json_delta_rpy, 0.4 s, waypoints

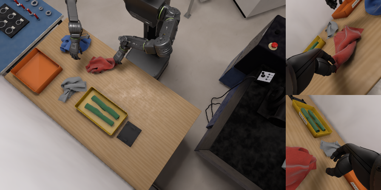R 597 -209 971, 0 1 -100, 97 25 0, 28, tips 13 19 105, 18 59 105, 3 60 105, -10 60 102, -23 62 92. L 451 8 886, 0 0 -100, -97 25 0, 0, tips 12 -44 101, 19 -50 107, 3 -38 102, -11 -39 102, -23 -41 92. Base. Camera 877 506 2095, -24 -16 -96, -55 84 0

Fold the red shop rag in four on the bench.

{"right": {"position": {"x": -0.1, "y": 0.3, "z": 0.1}, "thumb": {"thumb_x": 0.2, "thumb_y": 0.8, "thumb_z": -0.8}, "index": {"index_x": 0.0, "index_y": 0.2, "index_z": 0.0}, "middle": {"middle_x": 0.0, "middle_y": 0.1, "middle_z": 0.0}, "ring": {"ring_x": 0.0, "ring_y": -0.1, "ring_z": 0.0}, "little": {"little_x": -0.1, "little_y": 0.0, "little_z": 0.0}}, "left": {"position": {"x": 12.3, "y": 47.1, "z": 12.5}, "rotation": {"roll": 0.0, "pitch": 0.0, "yaw": -0.7}, "thumb": {"thumb_x": 5.0, "thumb_y": -24.8, "thumb_z": -17.3}, "index": {"index_x": -2.9, "index_y": 26.8, "index_z": -12.7}, "middle": {"middle_x": 0.6, "middle_y": 3.4, "middle_z": -1.7}, "ring": {"ring_x": 0.0, "ring_y": -0.3, "ring_z": 0.0}, "little": {"little_x": 0.0, "little_y": 0.6, "little_z": -0.1}}, "base": {"forward": 0.1, "left": 0.1, "turn_left": 0.0}}
